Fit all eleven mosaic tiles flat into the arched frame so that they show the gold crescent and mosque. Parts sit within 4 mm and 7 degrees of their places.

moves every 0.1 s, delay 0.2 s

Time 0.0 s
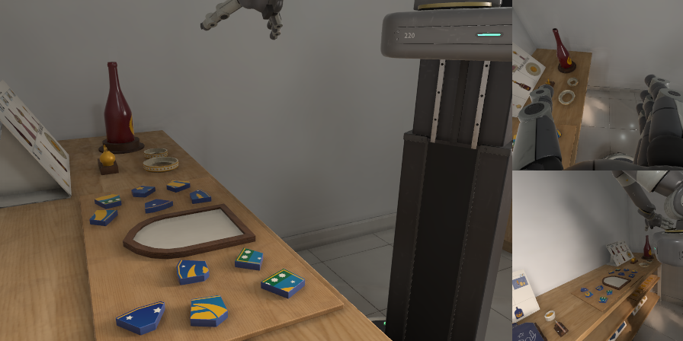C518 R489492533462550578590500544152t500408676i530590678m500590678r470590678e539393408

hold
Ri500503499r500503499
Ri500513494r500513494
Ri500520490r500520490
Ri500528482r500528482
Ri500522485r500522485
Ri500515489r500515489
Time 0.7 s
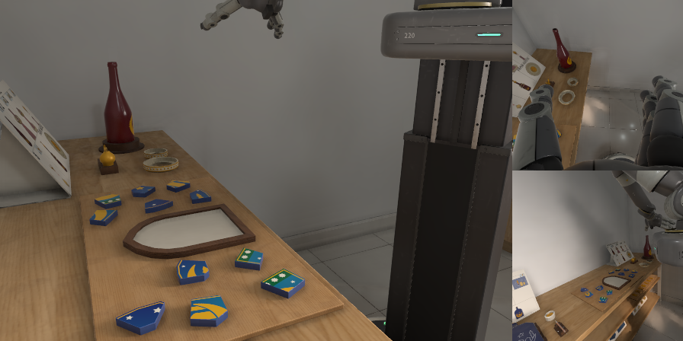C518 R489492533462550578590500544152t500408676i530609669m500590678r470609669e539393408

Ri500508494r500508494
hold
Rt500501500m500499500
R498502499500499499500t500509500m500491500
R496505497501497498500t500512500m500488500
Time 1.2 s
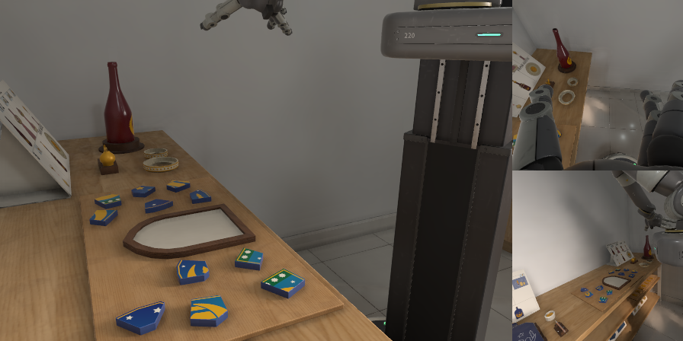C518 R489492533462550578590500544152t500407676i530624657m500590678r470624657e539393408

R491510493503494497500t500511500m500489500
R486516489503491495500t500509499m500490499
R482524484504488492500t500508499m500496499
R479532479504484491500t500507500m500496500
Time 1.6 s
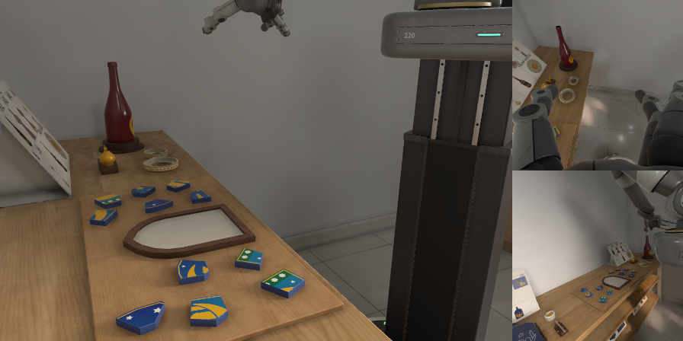C518 R486495531459550577587495550135t500419676i530625657m500577679r470625657e536395408

R478537474503482490500t500498500m500498500
R479539471503482490500t500499501i500498502m500491501r500498502e481521497
R482541468502482491500t500501500i500499500m500498500r500499500e482523495
R486541465500482492500t500501500m500499500e484520497
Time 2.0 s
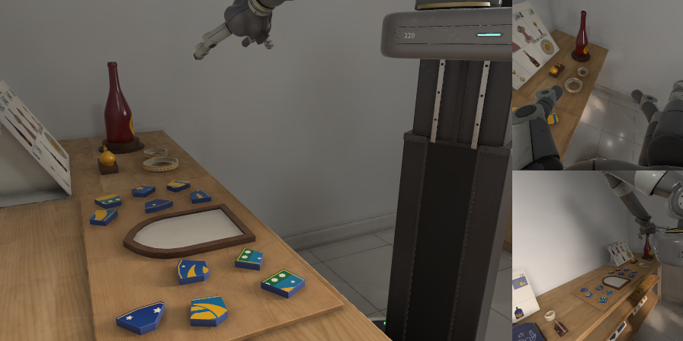C518 R477508523450551570573481566124t500425676i530625657m500573678r470625657e529401408

R489540464499483493500t500506500i500499501m500495500r500499501
R492540464498484494500t500503499i500503497m500501499r500503497
R494539462498484494500t500503500i500504496m500496500r500504496
R495537460497484495500t500500499i500504496m500504500r500504496e491518496
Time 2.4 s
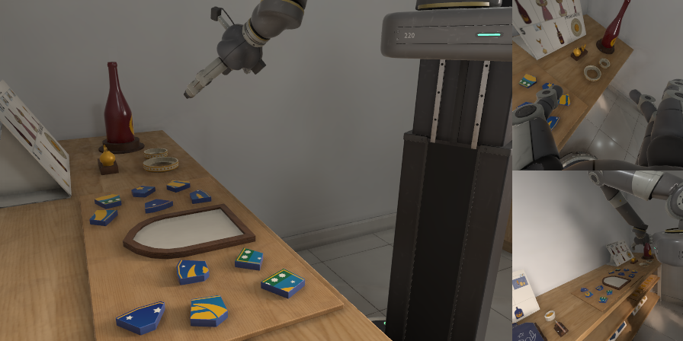C518 R469528505439558554548472583117t500426677i530620661m500567678r470620661e521415404

R498535458496485496500i500503497r500503497e492518495
R500534457495485497500i500503497r500503497e492517496
R501532455495485497500e494516495
R503529454494486497500i500503497r500503497e497515494
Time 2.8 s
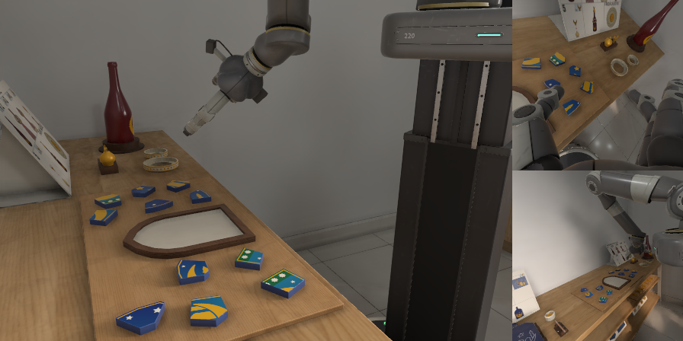C518 R468543489433563539528472592118t500427676i530620661m500569678r470620661e518421401

R505526453494487498500i500503497r500503497e499513493
R506524451493487500500i500506494r500506494e498512494
R506520450492487500500e499512495
R506517449492487501500
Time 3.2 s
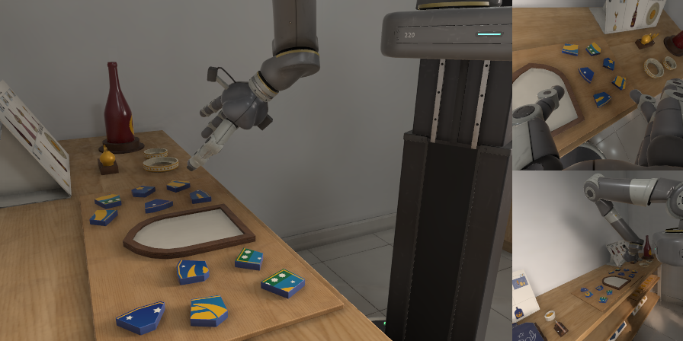C518 R469558465429568517504480598119t500428676i530618663m500570678r470618663e517430397

R507513449492488502500
R507509450492490502500e503506495
R506505457492491502500e504504493
R505502465493493502500
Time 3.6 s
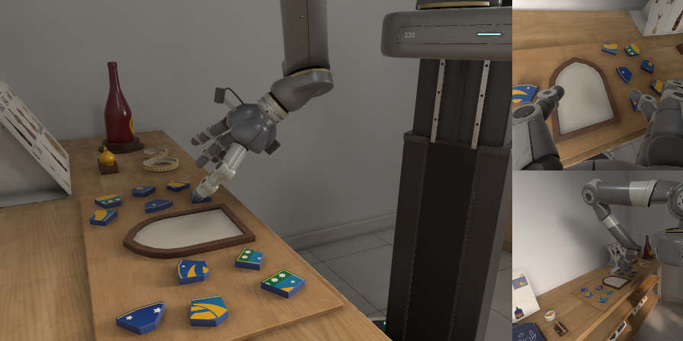C518 R471565444427568498488490599119t500427676i530619662m500570678r470619662e517433394

R503500476495495502500
R501500485497497501500
R501500492
R501500497499499500500
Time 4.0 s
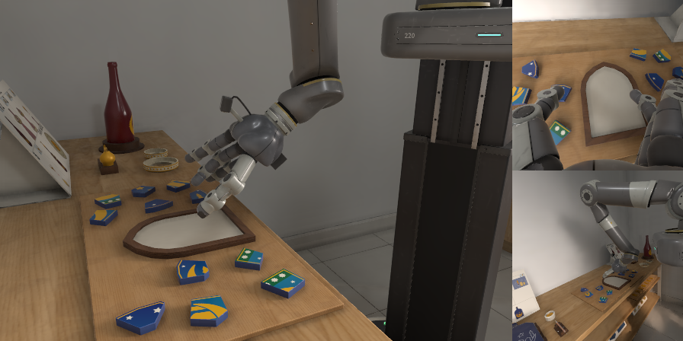C518 R473566427425565483477499597119t500427676i530619662m500570678r470619662e519434392

hold
hold
hold
hold
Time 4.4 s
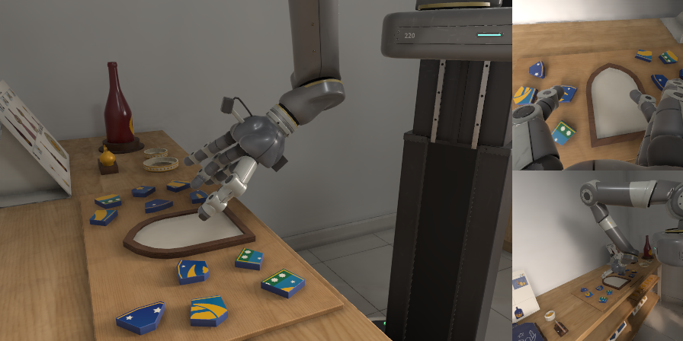C518 R473566426426564482476500597119t500427676i530619662m500570678r470619662e519434392

R497503499t500505501m500496500
R494508497501501498500t500512501m500489500
R491515492502501496500t500512500m500489500
R487518488503501494500m500489500
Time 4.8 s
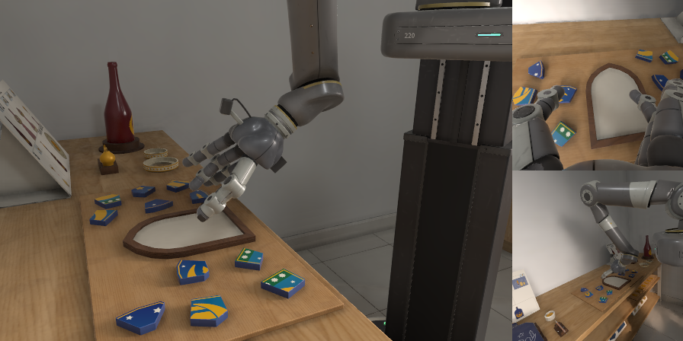C518 R473567425426565482477500597116t500429676i530619662m500568678r470619662e519435392

R484515482505502491500t500505500m500489500e514493489
R482508476506501489500t500504500m500488500e518482490
R484504470507500487500t500506500m500488497e516477496
R486504466507499485500t500508500m500488491e511478501
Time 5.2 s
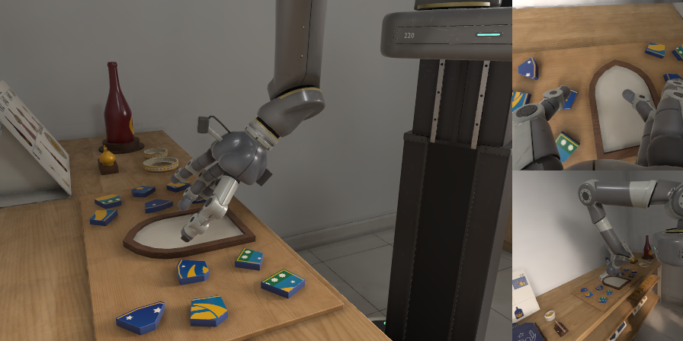C518 R466574419433573487478498598092t500439676i530619662m500554678r470619662e522435389

R488505464507498484500t500509500m500488485
R490506463507496484500t500509499m500488485
R493506462507495484500t500511492m500497493
R494506462506494484500t500512487m500497495
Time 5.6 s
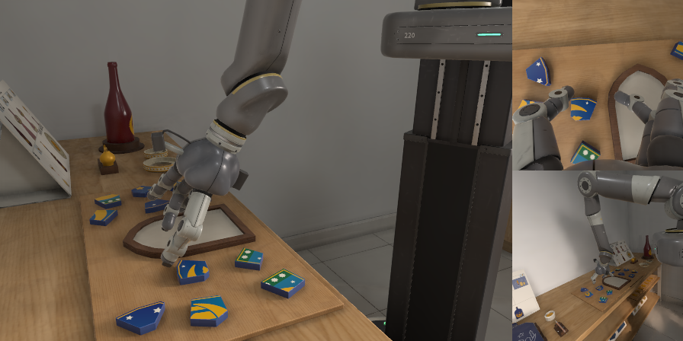C518 R460578402454588494473493596064t500448676i530619662m500536664r470619662e525425391

R496507462506493484500t500513483m500498498
R497507464505493484500t500510491m500499499
R498507466504493484500t500502501i500504496m500495498r500504496
R499506469503493485500t500497502i500506495m500499500r500506495
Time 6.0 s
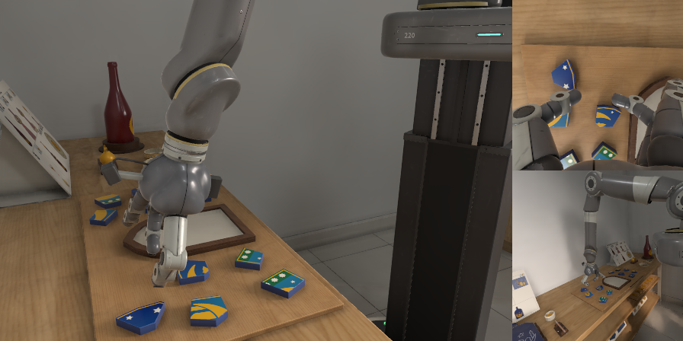C518 R459581387473596499463491592047t500462662i530619662m500533660r470619662e518424400

R501504474502494487500t500499497
R501503480501495489500t500501495
R501502488500497493500t500501499m500499500
R501501494500498496500t500501501i500499500m500496498r500499501
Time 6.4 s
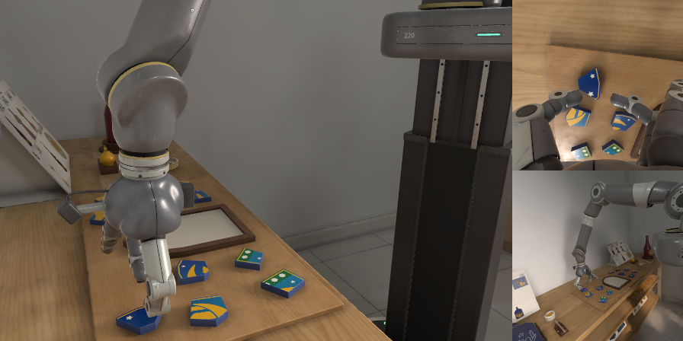C518 R458583373495600502452495587044t500464659i530624658m500531660r470624658e506435411

R501502497t500499501i500500499m500499500r500500499
R500504499t500502498i500501499m500502500
Rm500503501r500502498
Rr500505496
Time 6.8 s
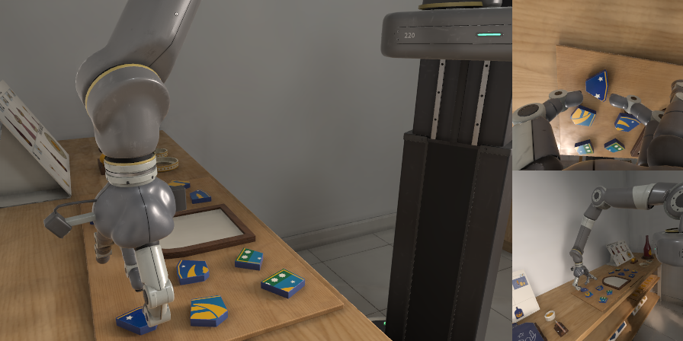C518 R459584371499600503450497587042t500464660i530623658m500529659r470622659e505437411

Rr500505496
hold
hold
R501503500e498503502
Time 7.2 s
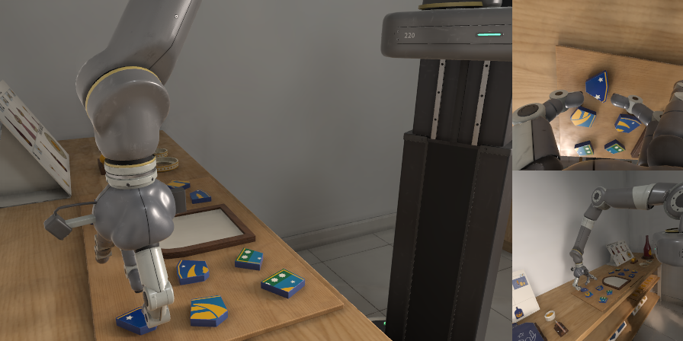C518 R459584371499600502450497587043t500466658i530625657m500532660r470625657e505438411

R502506501
R502508501
R502509500
R501510500
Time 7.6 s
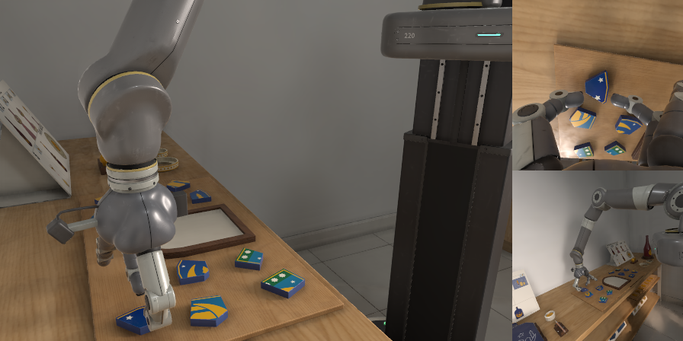C518 R459586372499600502450497587043t500466658i530625657m500532660r470624658e504439412

R500508500
R500505500
R500503500
hold
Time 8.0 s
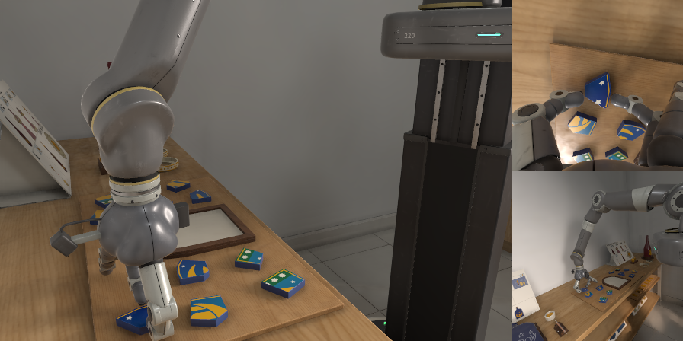C518 R459590372499600502450497587043t500466658i530625657m500532660r470624658e504442411

R500500500
hold
hold
Rt500506500m500495500r500501499
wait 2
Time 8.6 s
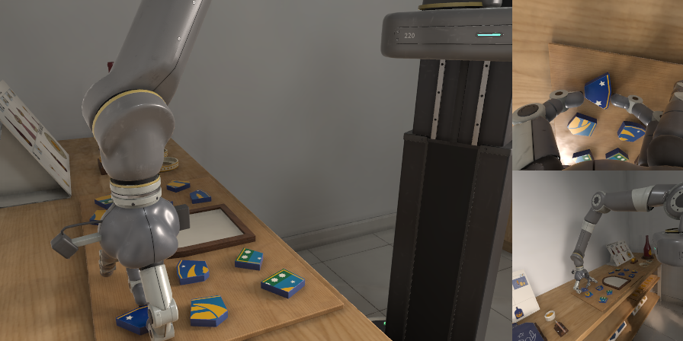C518 R459590372499600502450497587043t500466658i530625657m500532660r470624658e504442411

Rt500499500m500499500
Rt500501499i500497503m500495498r500500499
Ri500494505r500497502
Rt500503499i500493506m500495498r500496503
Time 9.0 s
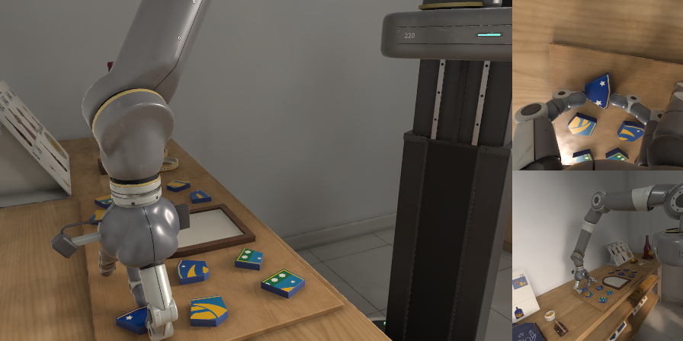C518 R459590372498600502450497587037t500469658i530625657m500529660r470623659e504442411

Rr500498502
Ri500494505
Ri500495504r500502498
Rr500501499
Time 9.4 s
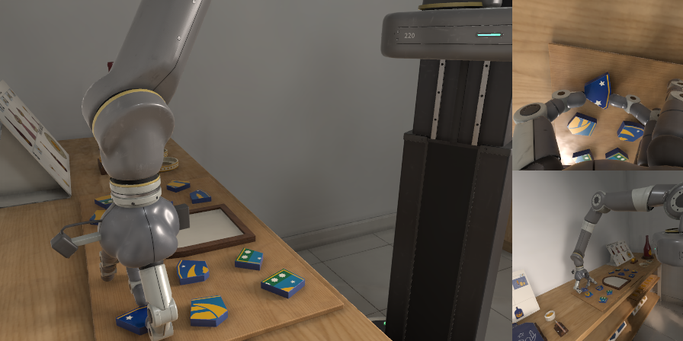C518 R459590372498600502450497587036t500469658i530618663m500528659r470615665e504442411

Ri500499500
hold
Ri500499501
R500498500i500496503
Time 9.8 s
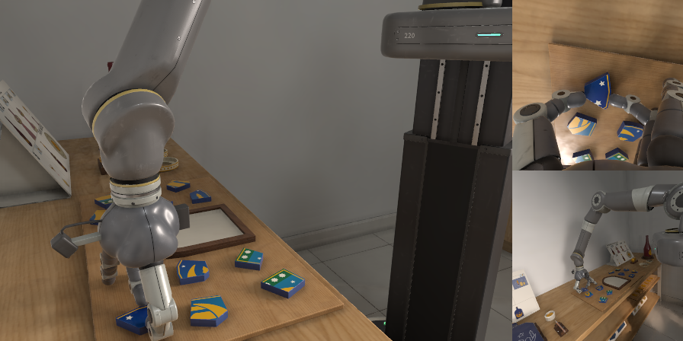C518 R459590372498600502450497587036t500469658i530614666m500528659r470613667e504442411

R500495500
R500489500t500504499i500499500m500495499r500503498
R500483500i500499501m500494498r500501499
R500480503500497500500t500505498i500496502m500493498
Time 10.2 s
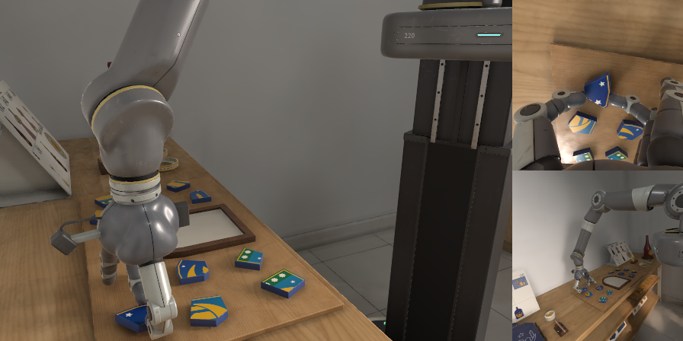C518 R459589372498600502450497587036t500469658i530610668m500528660r470613667e504441411

R498480507500493500500t500505498i500494504m500492497r500498501
R496485515500485499500t500506498i500496503m500491497r500499501
R493492525500475499500i500494503r500499500
R491497535500467500500i500496502e488494534
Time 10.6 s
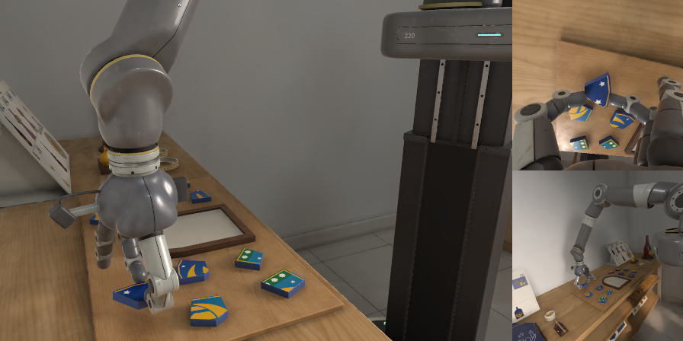C518 R459580375498600502439497580035t500469658i530607671m500528660r470608670e504433415

R490499541500461500500i500499500r500501499e486497542
R489500544500458500500i500497502r500503498
R489500544500458499500i500495502
R489500544500458499500
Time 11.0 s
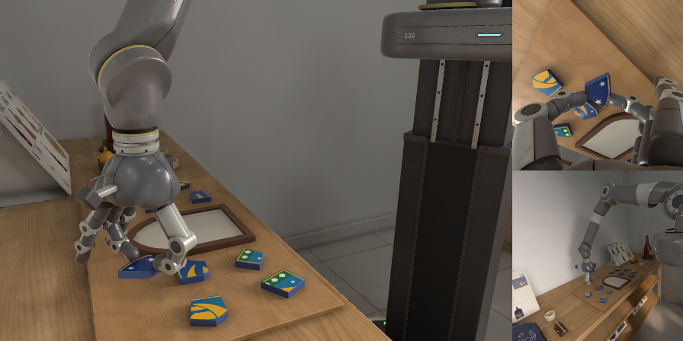C518 R454579393497600501406497533035t500470658i530603672m500528660r470604673e499431433

R488500544500457500500
R489500543500458500500t500506497i500496501r500503498
R490500542500459499500e497507547
R490501539500463499500e498511547
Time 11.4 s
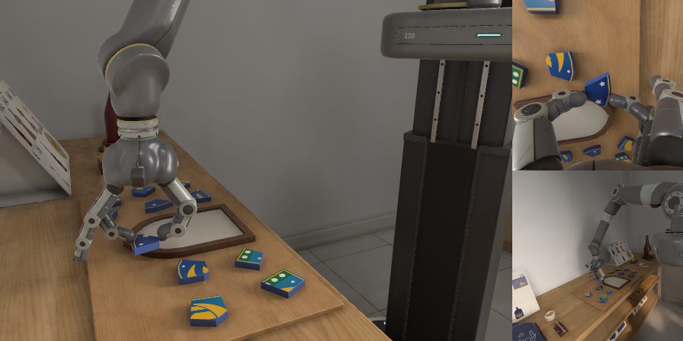C518 R449579412497600499406497467035t500470658i530597675m500528660r470605672e497432452

R491503533500468500500e500510538
R493506524500476500500
R497510514500486500500
R499510506500494500500
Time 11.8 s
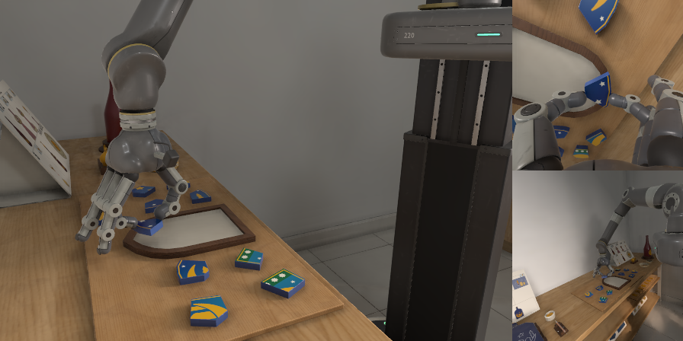C518 R446580426499600498430497428035t500470658i530594676m500528660r470605672e496435467

R500508502
R499504500501500501500
hold
hold
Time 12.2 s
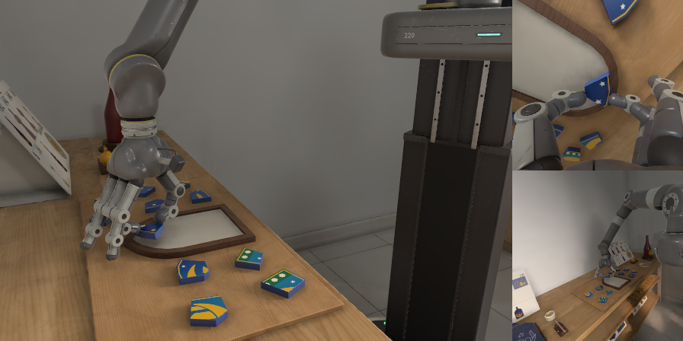C518 R445584428499600498437498422035t500470658i530594676m500528660r470605672e496439469

hold
R500500500500499500500
hold
hold
R501499500501500502500
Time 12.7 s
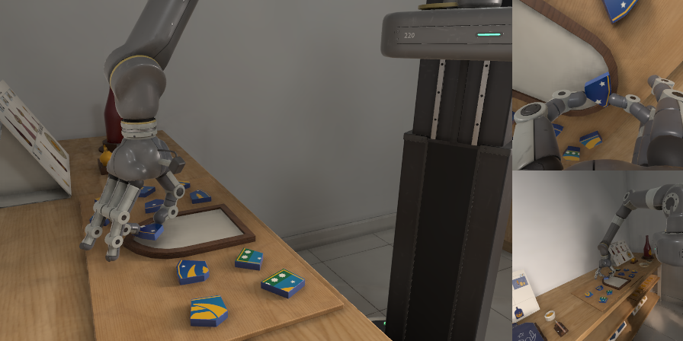C518 R445584428498600498438498422035t500470658i530594676m500528660r470605672e496439469

R502499500502500503500
R503500499503500504500
R503501500503499504500
R502501500503499503500
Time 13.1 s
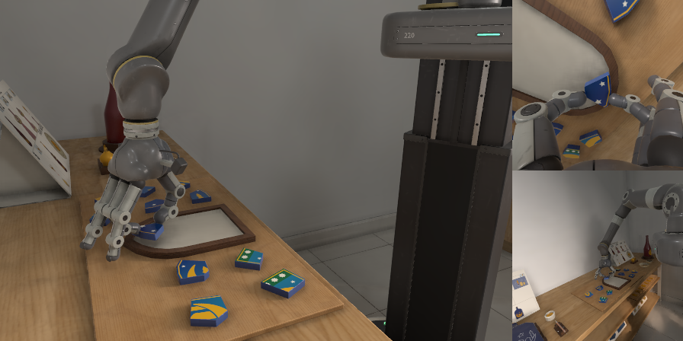C518 R446584428495600500438497422035t500470658i530594676m500528660r470605672e496436466

R501501500502500502500
R501502499501500502500
R501505501
R500506500
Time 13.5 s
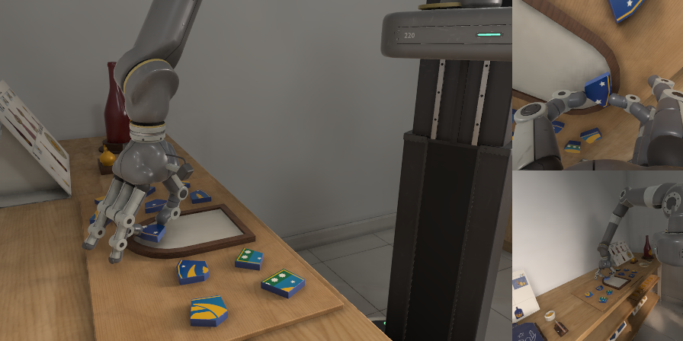C518 R446585428491600504439497421035t500470658i530594676m500528660r470605672e496435462

R499506498
R498504498
R498502498
hold
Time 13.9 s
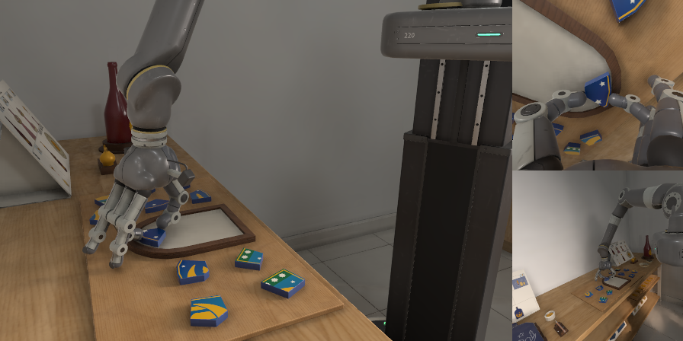C518 R446587428490599504439497421035t500470658i530594676m500528660r470605672e495436460

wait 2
Rt500503499m500495498r500502499
Rt500499500m500499500r500501500
Rt500498500m500502500
hold
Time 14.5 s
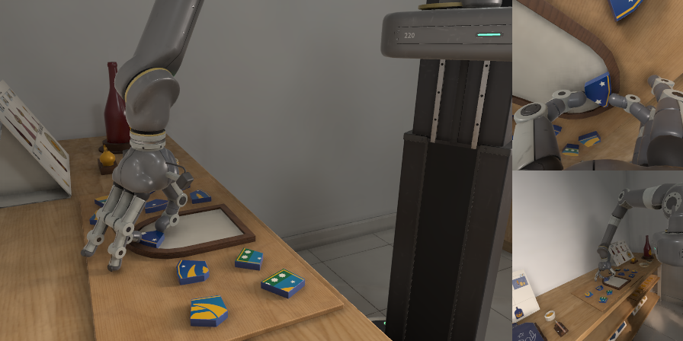C518 R446588428490599504439497421035t500470658i530594676m500528660r470605672e495437460

Rt500498500i500502499r500501499
Ri500516492r500508494
Ri500520489r500511492
Rr500519486
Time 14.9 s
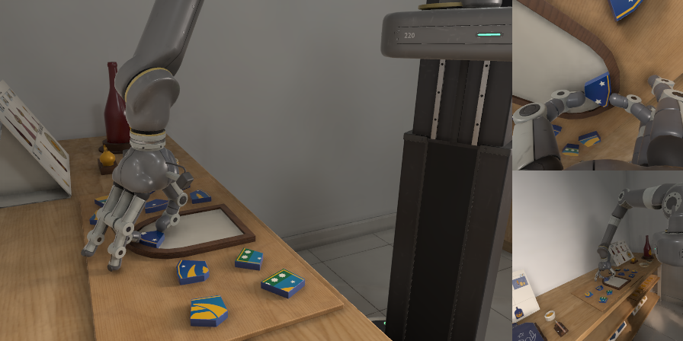C518 R446588428490599504439497421039t500468658i530595676m500530661r470604673e495437460

Ri500516489r500516488
Ri500511492r500511492
Ri500509493r500505495
R500499500t500495501m500505501r500504496
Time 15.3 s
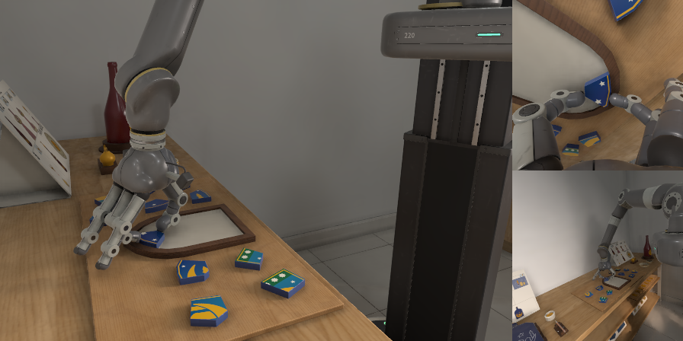C518 R446588428490599504439497421039t500467658i530618663m500530661r470619662e495437460

R500496500i500503497r500505496
R501490500r500503497
R502484499500501500500r500505496
R506483493500505499500
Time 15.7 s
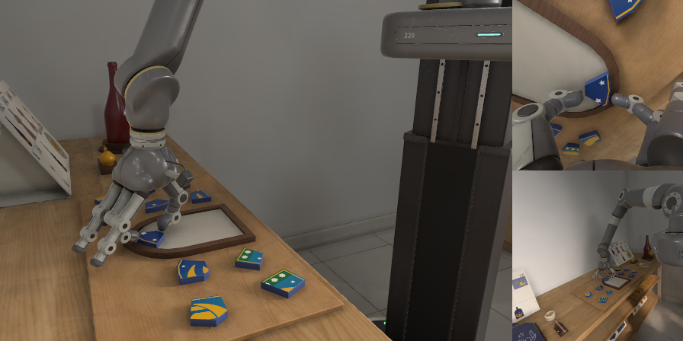C518 R446586428490599504439497421047t500464659i530624657m500534661r470622659e496435460

R513486486499510498500e504488496
R522491477498516498500e504489490
R530496469497523497500
R534500465497526497500
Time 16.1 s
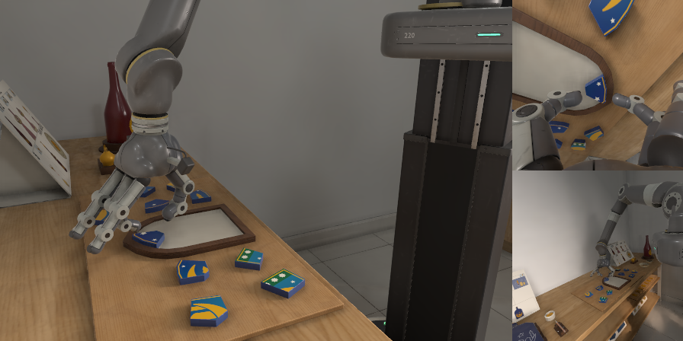C518 R452579422493600504427497432049t500463659i530625657m500535661r470625657e498429458

R534505465497526497500
R529509471497522498500
R522512479497515499500
R513512488498509499500
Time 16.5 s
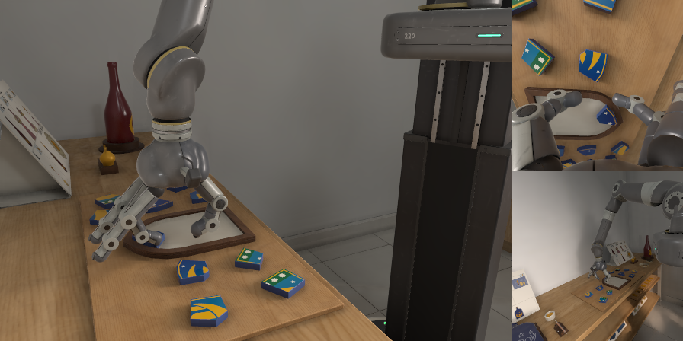C518 R465581408497600501408498461049t500463659i530625657m500535661r470625657e499427448

R505509495
R501505499
hold
hold
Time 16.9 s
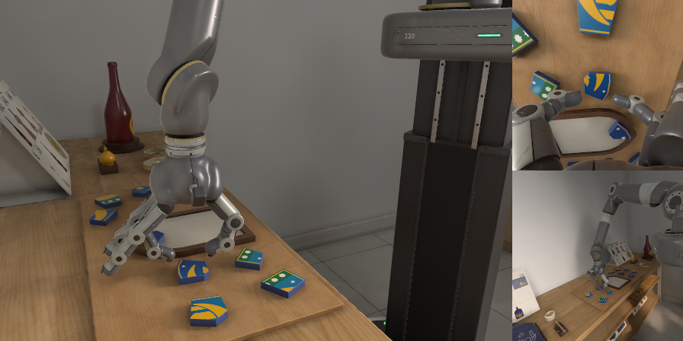C518 R469585403498600500404498472049t500463659i530625657m500535661r470625657e499429441

hold
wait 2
R500502500500501500500
R500505499
R500507499
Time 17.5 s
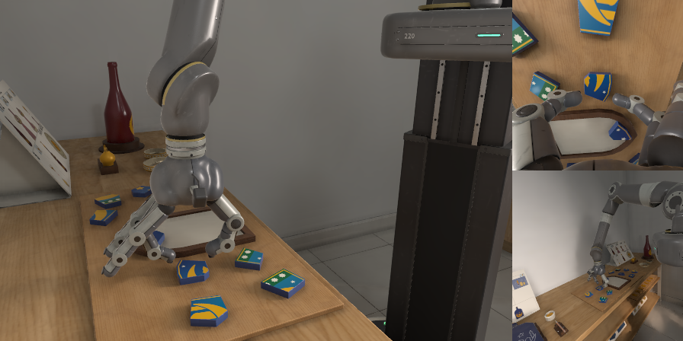C518 R469586403498600499404498473049t500463659i530625657m500535661r470625657e498429441

R500508500
R500507500e497507501
R500506500
R500505500
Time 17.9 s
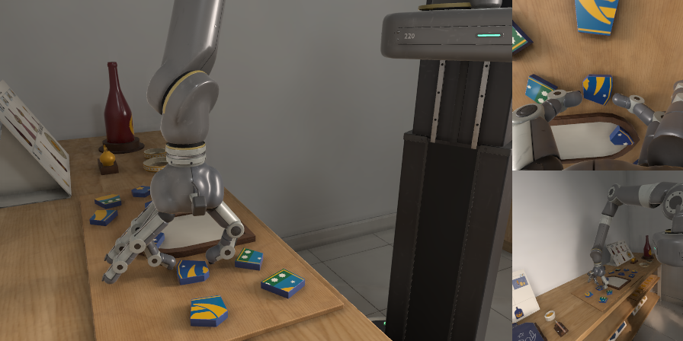C518 R469589403498600499404498473049t500463659i530625657m500535661r470625657e497432441

hold
hold
R500500500
hold
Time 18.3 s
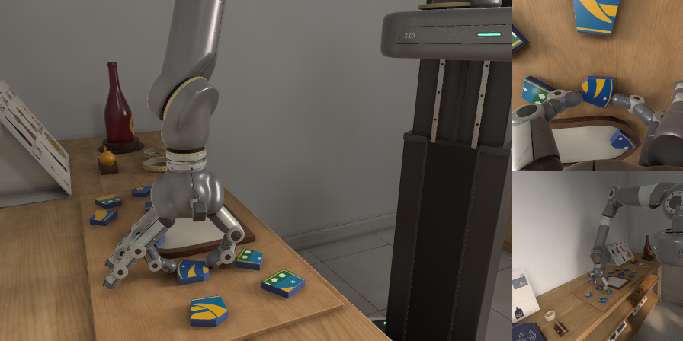C518 R469590403498600499404498473049t500463659i530625657m500535661r470625657e497433440

hold
Rt500504499m500496499
Rt500505499
hold
Rt500498500m500498499
Rt500499500i500498502m500495498r500498502
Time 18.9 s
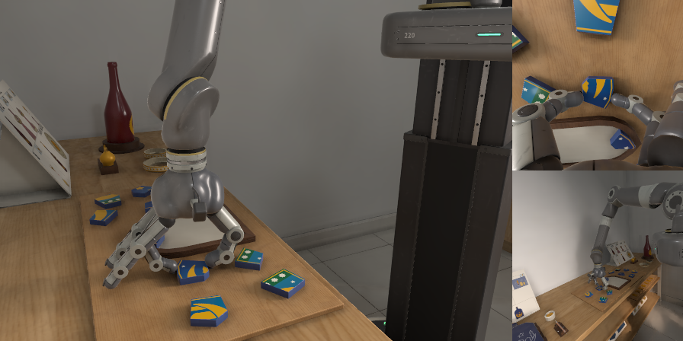C518 R469590403498600499404498473044t500465658i530625657m500533661r470625657e497433440

Rt500501499i500495505m500493497r500495504
Ri500493506m500495498r500494505
Ri500492506r500494505
Ri500495504r500493505
Rt500503499i500494504m500497500r500493505
Ri500494504
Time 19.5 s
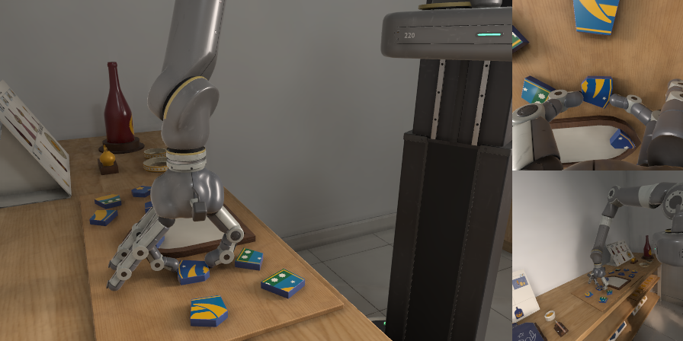C518 R469590403498600499404498473042t500465658i530617663m500530659r470618662e497433440

Rr500495503
Rt500504499i500496502m500495500
hold
R500500500i500499501
